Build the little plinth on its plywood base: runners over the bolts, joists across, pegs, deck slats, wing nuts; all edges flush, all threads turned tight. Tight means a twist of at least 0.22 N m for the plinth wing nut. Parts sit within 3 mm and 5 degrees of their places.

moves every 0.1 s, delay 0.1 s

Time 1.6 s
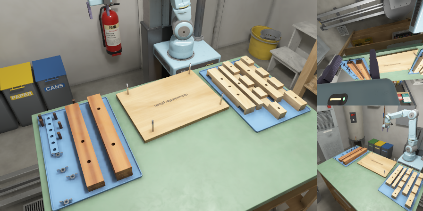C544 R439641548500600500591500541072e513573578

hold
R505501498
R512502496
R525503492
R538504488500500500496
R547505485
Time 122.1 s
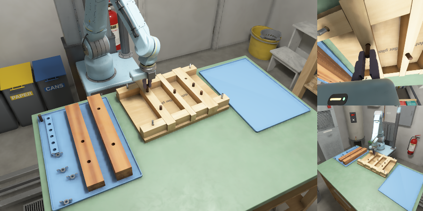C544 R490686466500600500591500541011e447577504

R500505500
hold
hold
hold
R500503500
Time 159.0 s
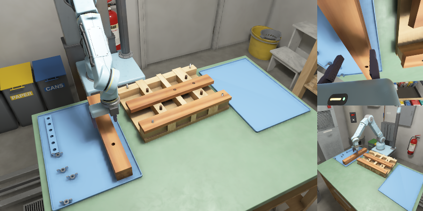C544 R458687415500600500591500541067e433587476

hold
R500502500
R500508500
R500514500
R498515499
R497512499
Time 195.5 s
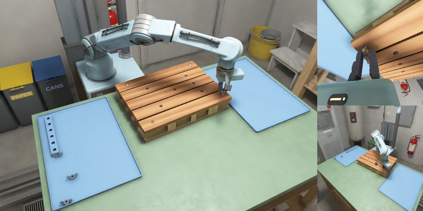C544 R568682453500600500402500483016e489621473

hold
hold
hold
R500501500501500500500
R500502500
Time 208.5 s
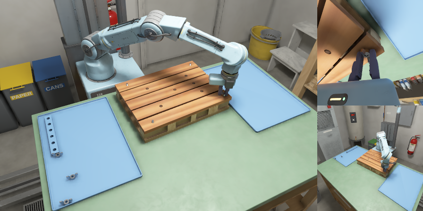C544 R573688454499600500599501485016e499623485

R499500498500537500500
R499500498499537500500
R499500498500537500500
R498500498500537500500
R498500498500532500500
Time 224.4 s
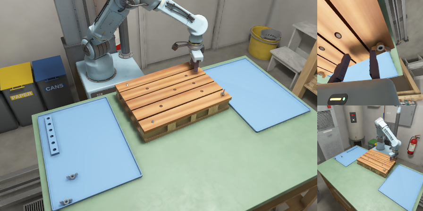C544 R542684505500600500485500599049e473593492

R487500522
R504501525
R520501520
R528500506
R527500490
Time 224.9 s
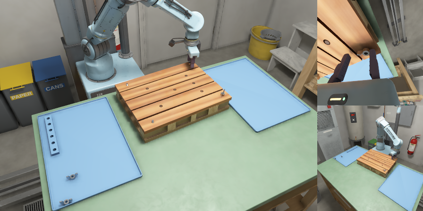C544 R542684514500600500485500599049e473591497

R513500479
R495501474
R480501480
R471500495e479488497
R475500512
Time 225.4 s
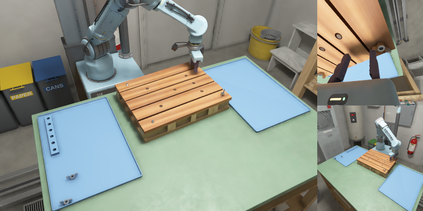C544 R542685505500600500485500599049e473593493

R487500523
R505500525
R521500519
R528500506
R526501489
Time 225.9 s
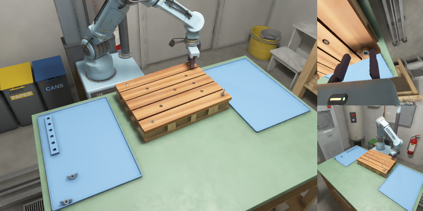C544 R542684514500600500485500599049e473591496

R512501478
R494500474
R480500482
R471500496
R476501512
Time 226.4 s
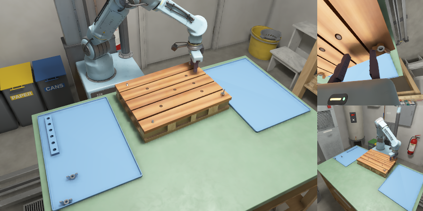C544 R541685505500600500485500599049e473593493

R488500524
R506500525
R522500518e520511503
R528501504e521515496
R526501488
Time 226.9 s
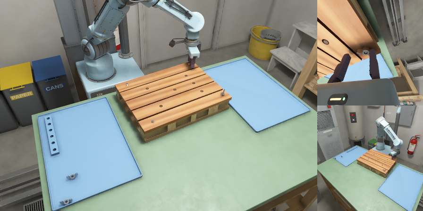C544 R542685514500600500485500599049e473591496

R510500478
R493500474
R480500483
R474500498
R478500507
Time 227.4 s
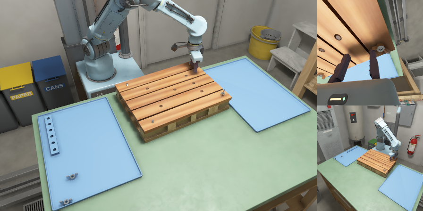C544 R543685505500600500485500599049e473593492

hold
R497497501
R501491499
R505489507
R511494521
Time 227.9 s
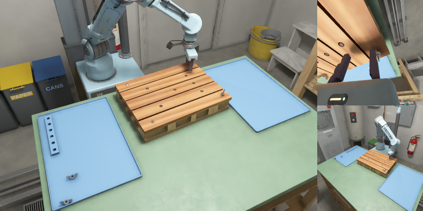C544 R537683507500600500485500599049e469589494

R512500524
R506501513
hold
hold
R500501500500497500485
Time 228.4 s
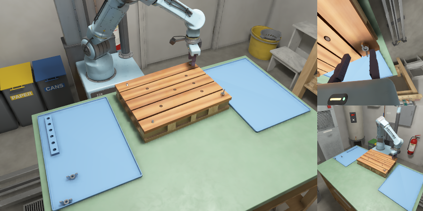C544 R541682514500600500485500599049e472590497

R499503499500494500480
R499508499500495500500
R499512499500497500500
R500512499
R501509497500500500471
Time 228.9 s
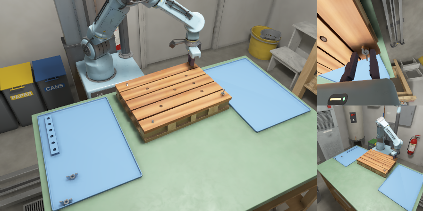C544 R541685514500600500479500598029e473591496

R501505498
R500501499
hold
hold
hold
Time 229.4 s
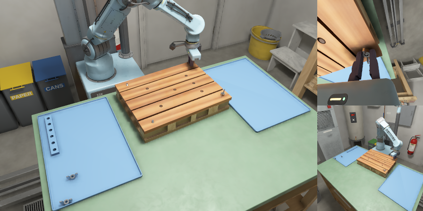C544 R541687513500600500479500598016e474592495

R500501500500501500500
R500501500500510500500
R501501500500522500500
R502501500500535500500e502498507
R503501499500544500500
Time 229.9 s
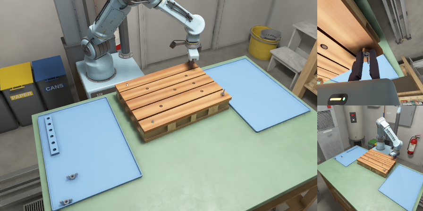C544 R541687513500600500494500600016e475592497

R503501499500548500500
R503501499500550500500
R502501498500550500500
R502501498500546500500
R501501498500536500500
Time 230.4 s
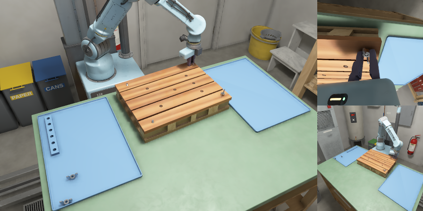C544 R543687512500600500580500560016e476590503

R501501499500525500500
R501501499500527500500
R501501498500533500500
R501500498500535500500e500499505
R500500498500535499500
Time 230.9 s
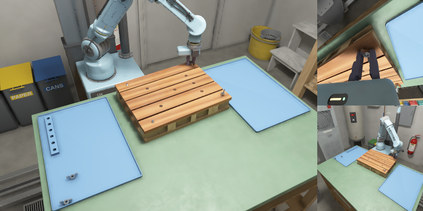C544 R543688511500600499600500505016e477589509

R500500498500537499500
R500500498501537500500
R499500497501536500500
R499500497500534500500
R499500498500529500500
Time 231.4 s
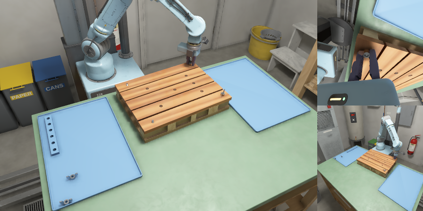C544 R543688510500600500581500442016e477588513

R499500498500521500500
R500500499500513500500
hold
hold
R500500499500502500513
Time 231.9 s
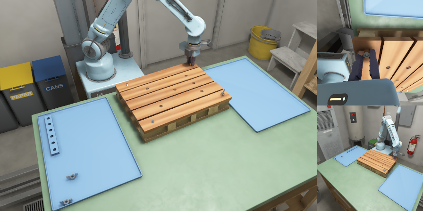C544 R543688509500600500565500424016e477588515

hold
R500500500
hold
hold
R501498499
R502494498
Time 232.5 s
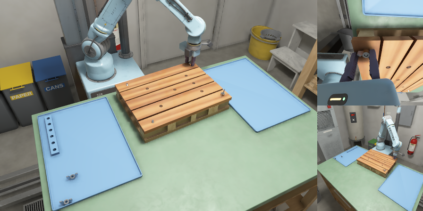C544 R543688509500600500563500423029e477588515

R502488498
R500483499
R500484500
R500488500
R500494500
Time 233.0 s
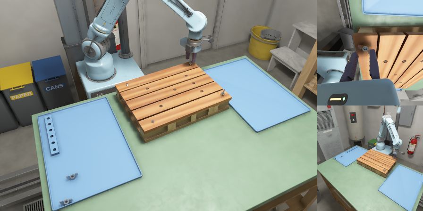C544 R543681508500600500563500423029e474586516

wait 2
R500500500
hold
B500498500
B500489500
B500475500
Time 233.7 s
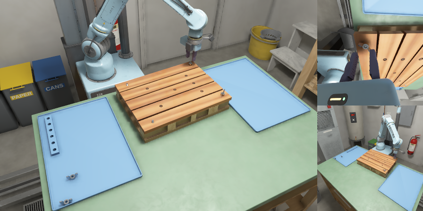C544 R543679508500600500563500423029e473585516

B500461500
B500451500
B500446500
B501441500
B501439500
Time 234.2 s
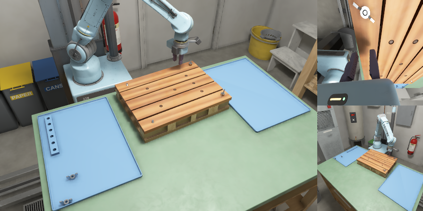C544 R527679501500600500563500423029e454585507

B500442500
B500448500
B500457500
B500467500
B500479500
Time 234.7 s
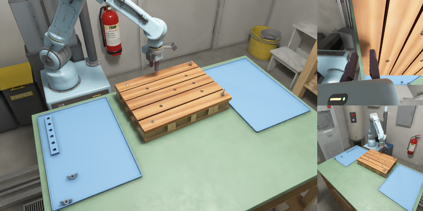C544 R496679487500600500563500423029e427585495

hold
hold
hold
hold
hold
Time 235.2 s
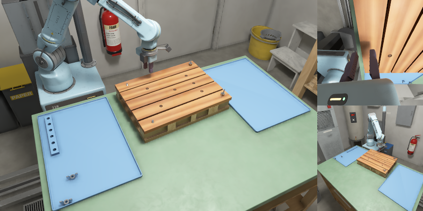C544 R492680485500600500563500423029e422585493

hold
R497500492500498500500
R493500483500496500503
R487500469500493500500
R482500458500491500500
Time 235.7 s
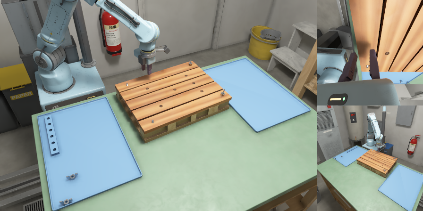C544 R490679480500600500567500425032e421585491

R480500452500489500500
R480500452500489500503
R480500452500489500500
R480500451500489500500
R479500450500489500500
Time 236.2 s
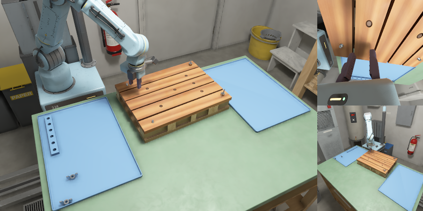C544 R479679454501600500581500441035e415584481

R479500450499489501503
R480500451499488500500
R480500450500488500500
R479500451500489500500
R480500452500489500504
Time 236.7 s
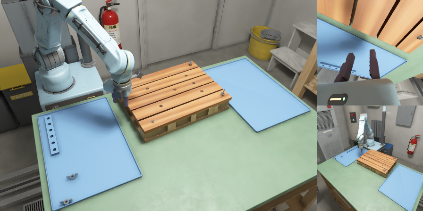C544 R467679426500600500592500460038e409587468

R480500452500489500500
R479500450499489500500
R479500450499489500500e490514472
R480500451500489500503e490516471
R480501451500489500500e491517472
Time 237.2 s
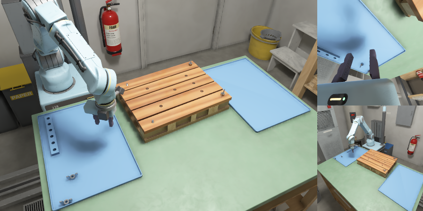C544 R455679400500600500598500480044e404593454

R480500451499488500500
R479500451499488500500
R479500450500489500503
R480501450500489500500
R479501450499489500500
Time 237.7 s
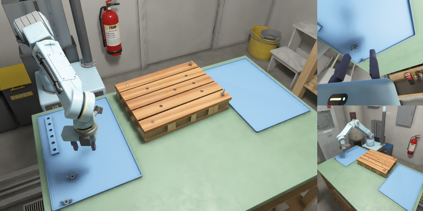C544 R444679373500600501600500502048e400603439

R479501451499489500500
R481502454500489500503
R484510459500491500500
R486519464500492500500
R490527476500494500500
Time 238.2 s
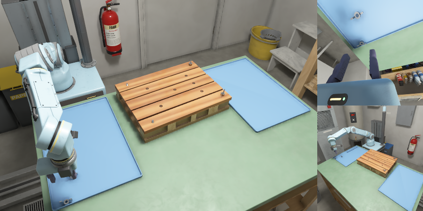C544 R434681350500600501598500520051e399624423

R495531488499497500500
R499526496
R500522499
R500511500
R500503500
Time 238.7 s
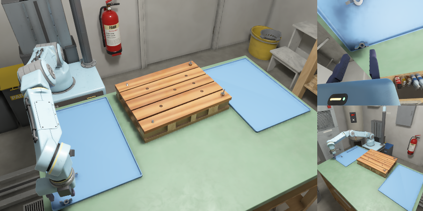C544 R431696343500600500597500526051e399635418

hold
hold
R501508500
R501516500
R499517500501500501500
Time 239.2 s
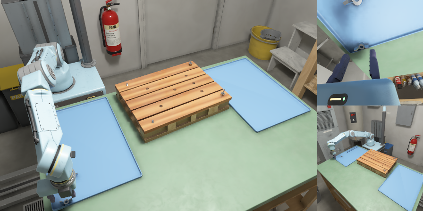C544 R432698343500600500597500526051e399636417

R497513499
R498507499500500500500
hold
hold
R500500500500500500460
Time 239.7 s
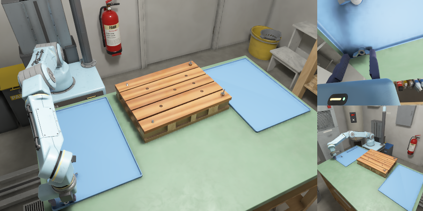C544 R431703343499600500597501526051e399638416

R500500500500500500460
R500500500500500500460
R500500500500500500460
hold
hold
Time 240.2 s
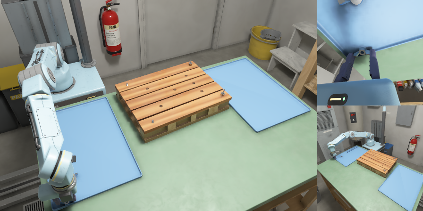C544 R431703343499600501597501526038e399638416

R500499500
R500492500
R500481500
R500466501
R502455502500499500500
